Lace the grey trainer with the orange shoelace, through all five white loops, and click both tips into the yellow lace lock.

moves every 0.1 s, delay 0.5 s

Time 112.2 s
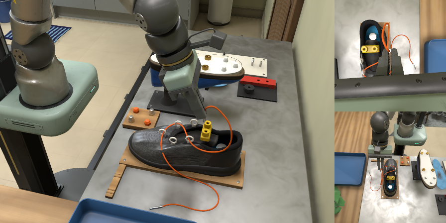C539 R521612380541591489478498402004e434525442

R501506505
R500502501
hold
hold
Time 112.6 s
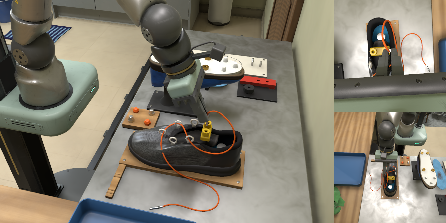C539 R523621387541591490476500403004e436525443

R501504500500500501500
R501509500500500502500
R500510500
R500508500
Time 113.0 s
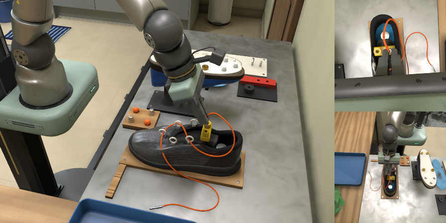C539 R524624390541591490476500403004e437526443

R500507500
R500508500
R500509500
R500510500
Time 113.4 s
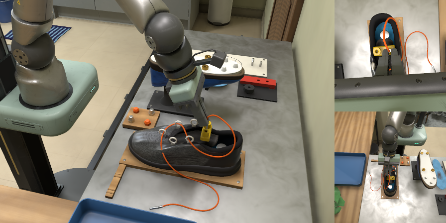C539 R524626390540591490476500403004e438526443

hold
hold
hold
R500503500
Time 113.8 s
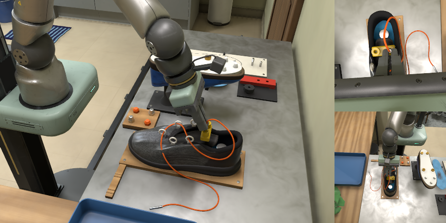C539 R524629390540591490476500403004e440527442

R500502500
R500500500
R500499500
hold
hold
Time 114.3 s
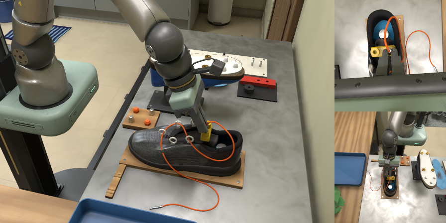C539 R524630390541591490476500403004e440527441

hold
R500499500500500500510
hold
hold
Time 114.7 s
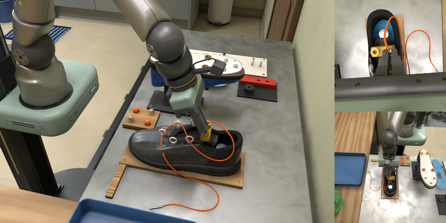C539 R524630390540591490476500403004e440527441

hold
R498498501
R495493501
R490488501
R485484500
R479484492501497503505
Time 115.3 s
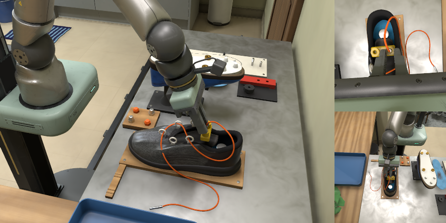C539 R524630390540591490476500403014e440527442

R474491481501492508500
R471500470501488511500
R470507464502486513500
R475517461502485515500
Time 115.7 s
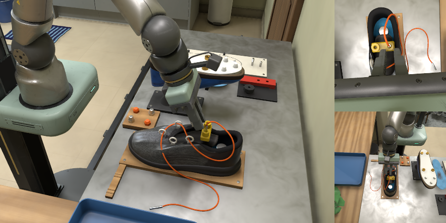C539 R521626390540591490476500403014e437526443

R484530462500485516500
R491537466499485515500e538525474
R495537472499487513500
R499535480498490509500
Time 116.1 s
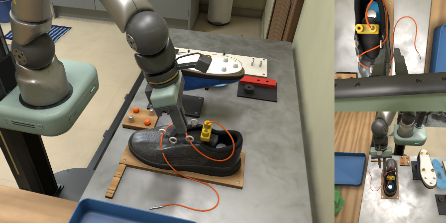C539 R509623381529596496489499401014e434525441

R500532487499495505500
R500529493499498502500
R500528497
R500524500
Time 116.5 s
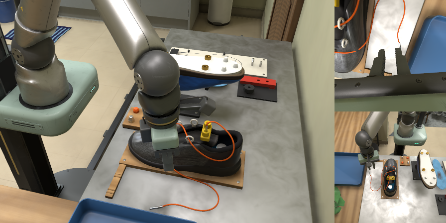C539 R502636365507600501512500401019e447534429

R501517500
R500510500
hold
R500501500
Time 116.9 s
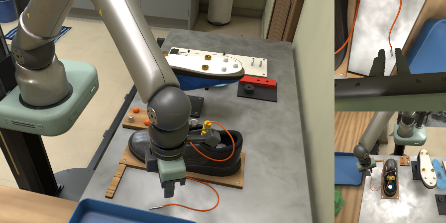C539 R502650360500600500520500402019e457542422

hold
hold
R500504500
R500509500500501500500
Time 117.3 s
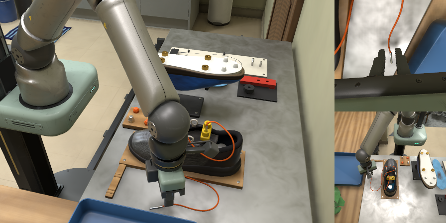C539 R502657360500600500520500402019e459545419

R500512500
R500512501
R500511501
R500508500
R501505499
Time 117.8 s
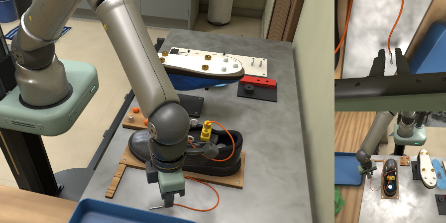C539 R502658360500600500519500402019e459546419

R501502500500500500481
hold
hold
hold
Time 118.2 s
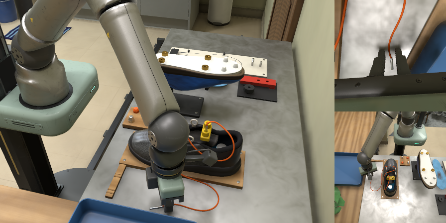C539 R502663360500600500519500402019e461548418

R500500500
R500494500
R500486500
R499475501
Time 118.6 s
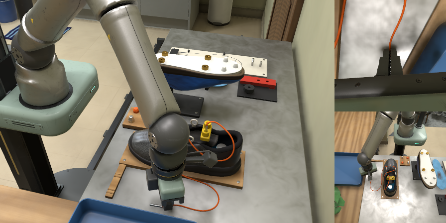C539 R502664360500600500519500402001e461548417

R499468502501502500500
R498473504503509499500
R498483504505518499500
R499489504506523499500
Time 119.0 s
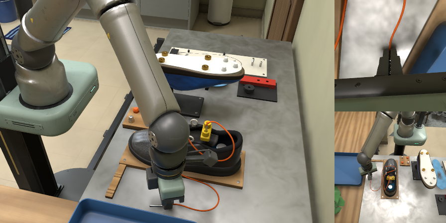C539 R502662360500600500519500402001e461548417

R500491505507525498500
R500492504507526498500
R500492504507526498500
R500492505507526498500
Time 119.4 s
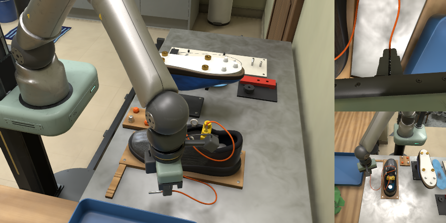C539 R502651361501600503509502400001e457543421

R499492504508526498500
R500491504508526498500e498497504
R500491505507525499500
R500491505507525499500
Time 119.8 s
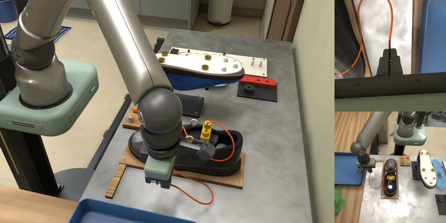C539 R502647363506599511471513405001e456542421

R499492503507526498500
R500491504507526498500
R500491505507526498500
R500492504507526498500
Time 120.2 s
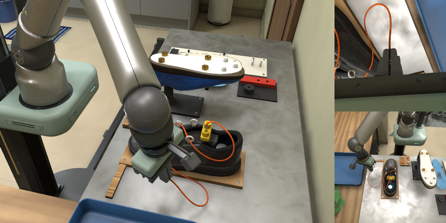C539 R502643364514597518441523423001e454540422

R500493504507525498500
R501494504507525498500
R501495503507525498500
R500496503506523499500
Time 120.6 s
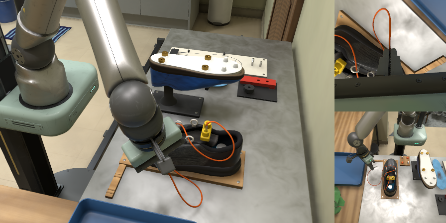C539 R502639367525595520415532459001e451538424

R501497505505520499500
R502500513503512499500
R503505520
R504507519
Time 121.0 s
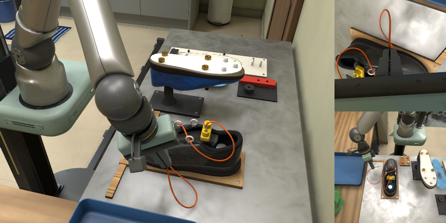C539 R502636369536591518407537498001e448535427

R503508513
R501505506
hold
hold
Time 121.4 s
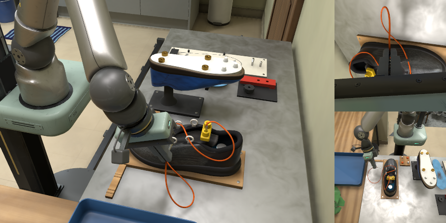C539 R502636373541590515410538523001e445532431

hold
hold
hold
hold
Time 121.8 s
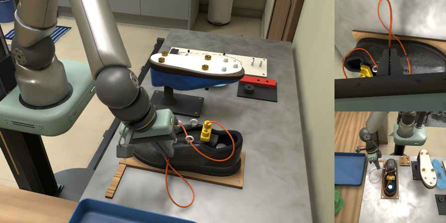C539 R503638378541590515410538522001e445531433

hold
hold
R499502502497501501500
R498503503494503502500
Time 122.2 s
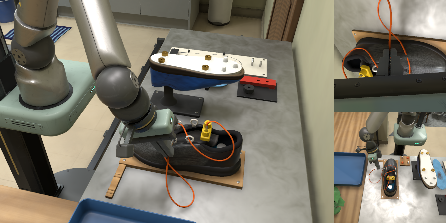C539 R503638378541590515410538522001e445531433

R499503506493503502500
R500503508495502501500
R502503510497501500500
R503502511
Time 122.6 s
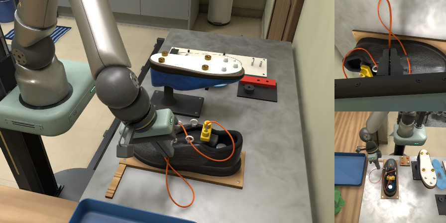C539 R503638377541590514410538522001e445531433

R504503512
R504502511
R504502509
R502502506
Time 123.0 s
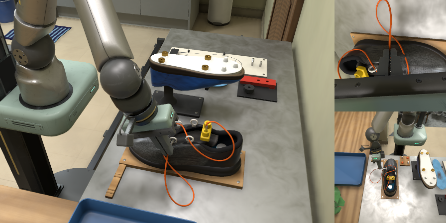C539 R503640380540592505410538522001e443529437

R501502503
R501501501500500500512
R500500500
hold
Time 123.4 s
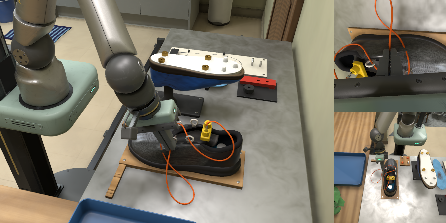C539 R505641385540592504410538522001e442528439

hold
R500499500
R498495500
R497491501
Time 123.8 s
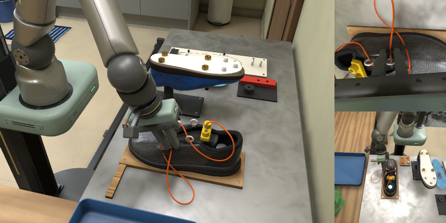C539 R505641386540592504410538522013e442528440

R497489506498501501500
R498490511495502502513
R500493515492503502500
R503498516492504502500
